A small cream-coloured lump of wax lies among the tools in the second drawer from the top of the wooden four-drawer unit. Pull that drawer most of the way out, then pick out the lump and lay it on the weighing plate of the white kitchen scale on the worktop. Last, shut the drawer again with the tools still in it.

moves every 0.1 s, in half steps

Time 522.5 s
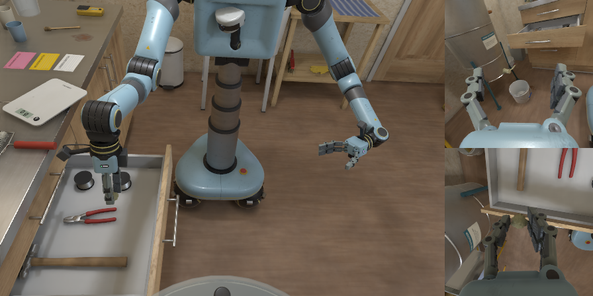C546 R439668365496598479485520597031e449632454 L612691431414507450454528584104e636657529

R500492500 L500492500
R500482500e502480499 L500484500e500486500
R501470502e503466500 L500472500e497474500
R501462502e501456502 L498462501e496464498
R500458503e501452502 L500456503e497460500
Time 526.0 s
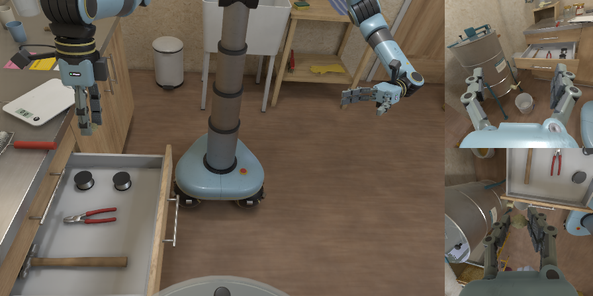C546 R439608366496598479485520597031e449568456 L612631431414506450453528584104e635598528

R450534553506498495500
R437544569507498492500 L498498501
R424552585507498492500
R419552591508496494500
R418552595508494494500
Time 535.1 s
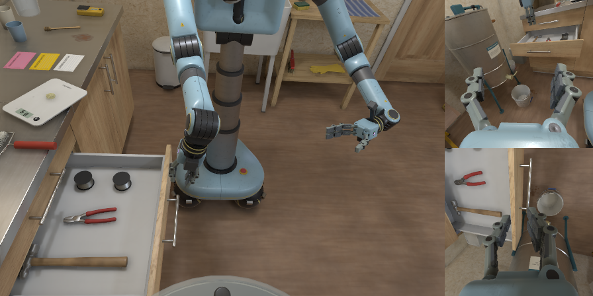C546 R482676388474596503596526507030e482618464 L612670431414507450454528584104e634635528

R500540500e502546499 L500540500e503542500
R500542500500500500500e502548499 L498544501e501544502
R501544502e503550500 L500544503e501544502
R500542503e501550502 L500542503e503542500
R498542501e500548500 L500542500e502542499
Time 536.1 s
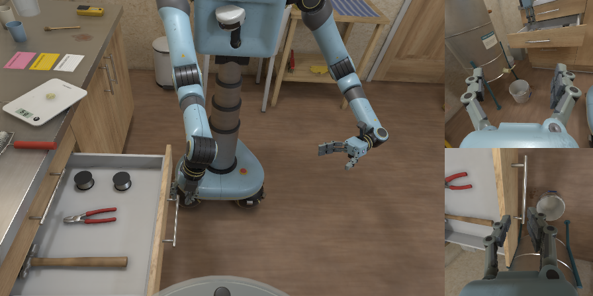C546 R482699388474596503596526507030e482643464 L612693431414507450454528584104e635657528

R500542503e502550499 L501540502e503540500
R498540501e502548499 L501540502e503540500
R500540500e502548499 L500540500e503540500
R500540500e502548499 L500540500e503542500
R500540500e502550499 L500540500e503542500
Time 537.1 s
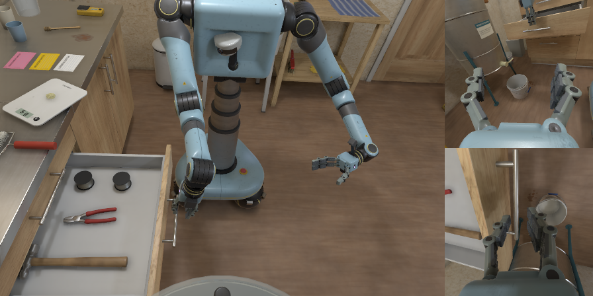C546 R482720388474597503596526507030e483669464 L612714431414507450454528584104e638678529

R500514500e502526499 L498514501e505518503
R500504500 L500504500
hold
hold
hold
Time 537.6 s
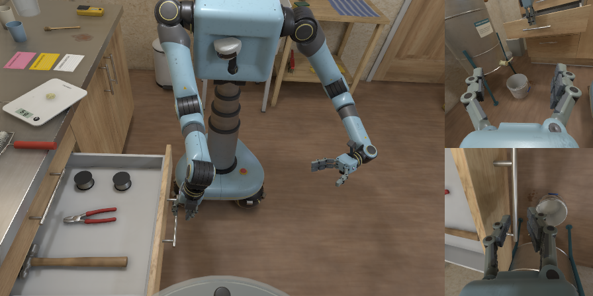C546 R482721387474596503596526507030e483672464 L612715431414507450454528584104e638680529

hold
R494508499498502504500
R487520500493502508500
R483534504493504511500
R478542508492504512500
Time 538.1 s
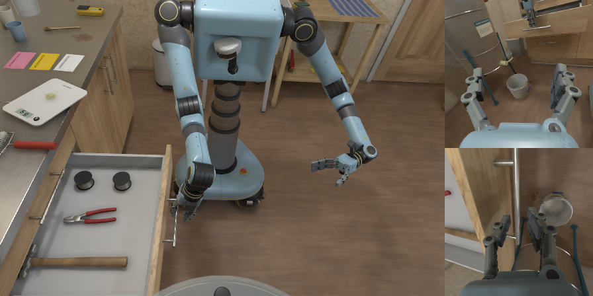C546 R480725388470595501595530505030e484674466 L612715431414507450454528584104e638680529

R477544513
R482542519498500504500
R485534517
R490526513
R495514509
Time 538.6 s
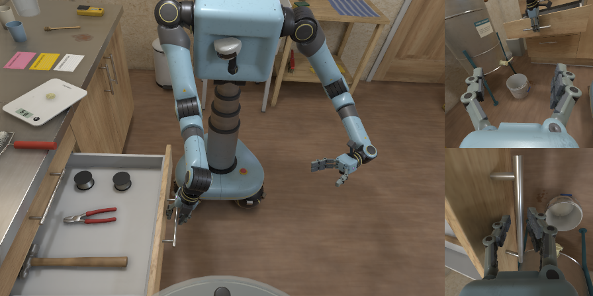C546 R475734391466594499594534503030e482679470 L612715431414507450454527584104e638680529

hold
hold
R500500500500500500470
hold
hold
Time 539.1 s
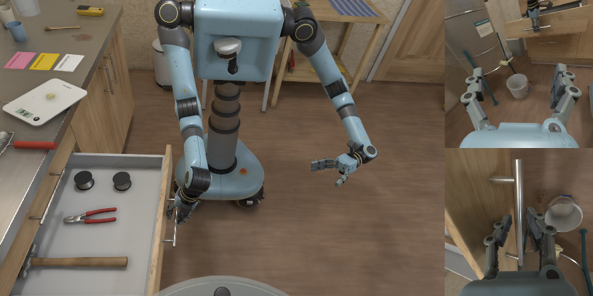C546 R475736392466594499594534503020e482679471 L612715431414507450454527584104e638680529

R500500500
hold
hold
hold
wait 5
R479498499
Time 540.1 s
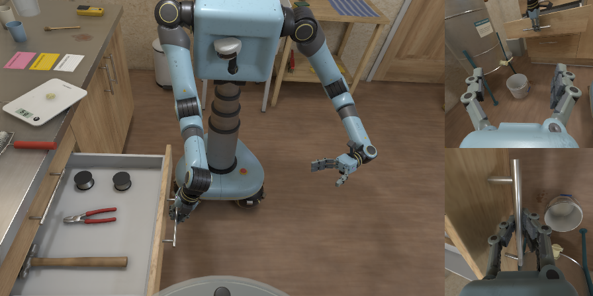C546 R475736392466594499594534503005e482679471 L612715431414507450454527584104e638680529

R455498498
R421498497
R399500497
R387500497501498504500
R384500496501498507500
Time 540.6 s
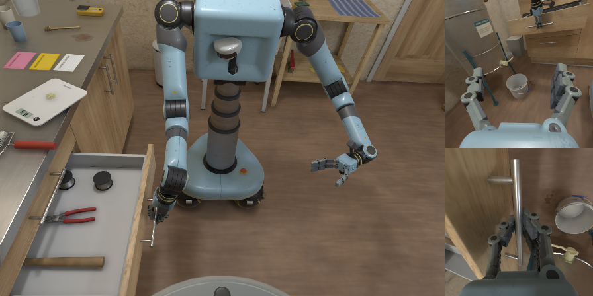C546 R455736391465594499594535503005e471682471 L612715431414507450454528584104e638680529

R384500496500498513500
R383500495500498518500
R383500495499500521500
R381498496498498523500
R383498495499498521500
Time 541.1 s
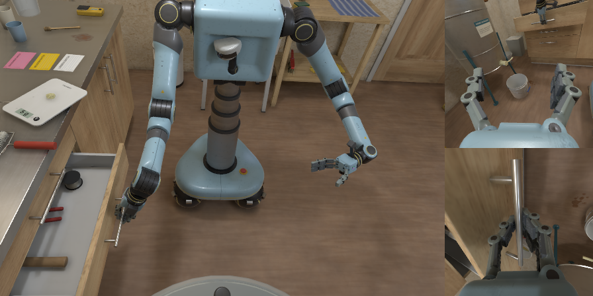C546 R426736390451587498587549502004e457682471 L612715431414507450454527584104e638680529

R383498495500498523500
R383496495500500523500
R385496495500498523500
R388494495499498521500
R397492496500498518500
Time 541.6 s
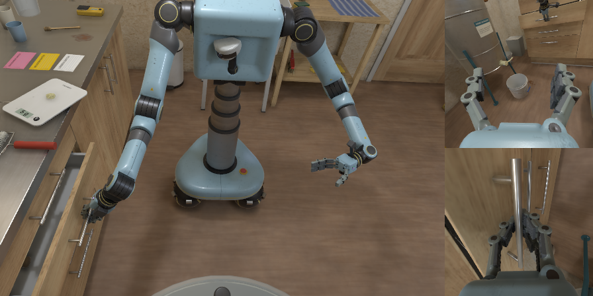C546 R400736390437578498578563502002e446679468 L612715431414507450454527584104e638680529

R414492495500498516500
R431492497500498513500
R452492498500498510500
R465492498501498507500
R483492498
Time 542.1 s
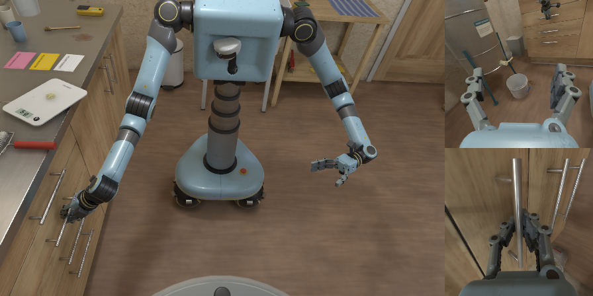C546 R382736389430571498571570502001e439674465 L612715431414507450454527584104e638680529

hold
R502492499
hold
R502492499500500503524
hold
hold
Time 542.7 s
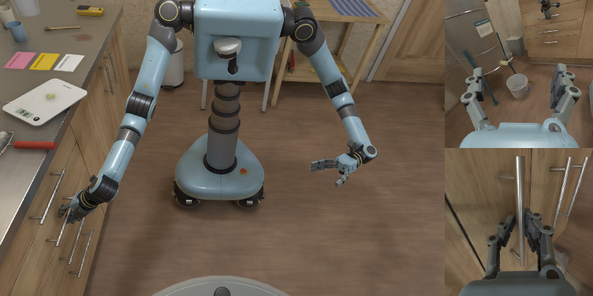C546 R382735389429570498570571501019e440673465 L612715431414507450454528584104e638680529

R503502503
hold
hold
R504498502
R513490503
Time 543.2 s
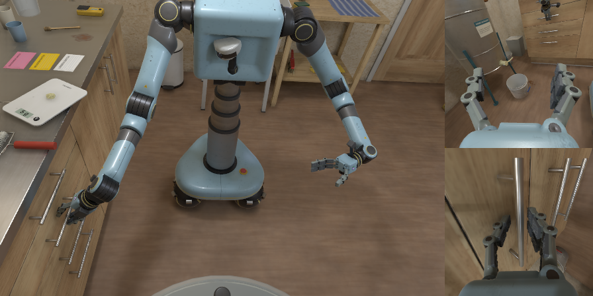C546 R383735389429570498570571502030e440674465 L612715431414507450454527584104e638680529

R525478503500500497540
R547466503502500499540
R562460504500500500540
R581464504500500500540
R589472505500500500540
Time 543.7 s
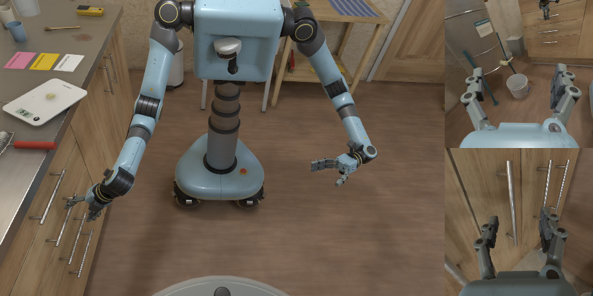C546 R398726389430571497571570502070e445679470 L612715431414507450454528584104e638680529

R589478505500500500535
R579482505
R561486502
R542492502
R520496502
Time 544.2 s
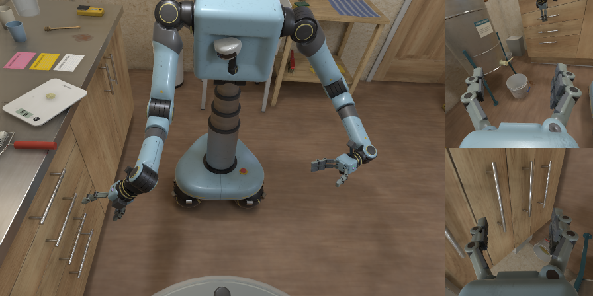C546 R414723390430571497571571502102e456682471 L612715431414507450454527584104e638680529

R506498501
hold
hold
hold
hold
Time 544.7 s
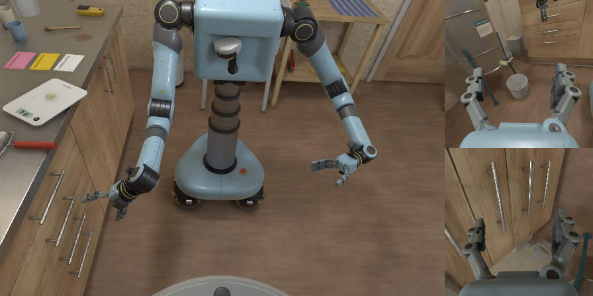C546 R415723390429571498571571502104e456682471 L612715431414507450454527584104e638680529

hold
hold
hold
hold
hold
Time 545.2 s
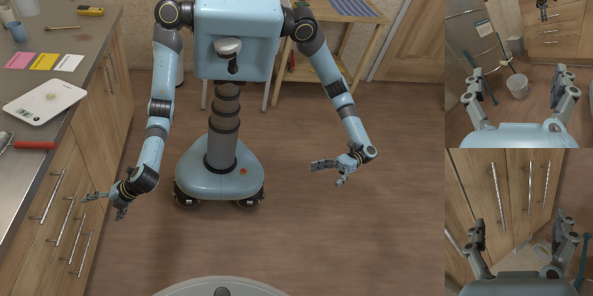C546 R414723390429571498571571502104e456682471 L612715431414507450454527584104e638680529

done
